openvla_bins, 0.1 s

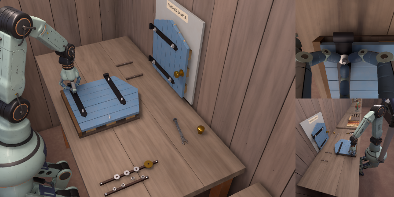R -407 -47 1615, -2 76 65, 100 6 -4, 17, tips 0 -18 132, 15 8 131, -14 8 131. Base. Camera 1070, 2 -76 -65

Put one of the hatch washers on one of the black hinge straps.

128 128 128 128 128 128 27 128 128 128 129 128 129 128 128 128 128 128 128
